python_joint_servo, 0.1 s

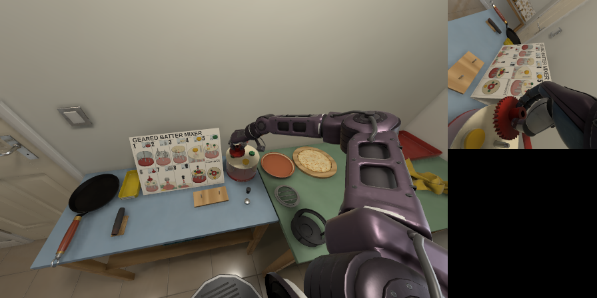R joints 98 58 -120 87 109 -28 -46, 570 -267 230, 25 -15 -96, 53 85 1, 17, tips 13 24 104, 20 54 105, 6 54 105, -9 35 47, -19 35 43. Torso joints 760. Base. Head -21 44. Camera 128 -32 705, 67 -25 -70, -36 -93 0
arm.servo_j([1.711, 1.012, -2.091, 1.523, 1.903, -0.485, -0.807])
arm.gripper.move(0.017)
arm.move_thumb(0.013, 0.024, 0.104)
arm.move_index(0.020, 0.054, 0.105)
arm.move_middle(0.006, 0.054, 0.105)
arm.move_ring(-0.009, 0.035, 0.047)
arm.move_little(-0.019, 0.035, 0.043)
torso.move(0.760)
base.move(0.000, 0.000, 0.000)
head.move(-0.363, 0.769)

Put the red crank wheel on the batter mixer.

arm.servo_j([1.543, 0.971, -1.849, 1.197, 2.215, -0.734, -1.342])
arm.gripper.move(0.002)
arm.move_thumb(0.014, 0.041, 0.098)
arm.move_index(0.018, 0.044, 0.102)
arm.move_middle(0.005, 0.045, 0.101)
arm.move_little(-0.018, 0.035, 0.043)
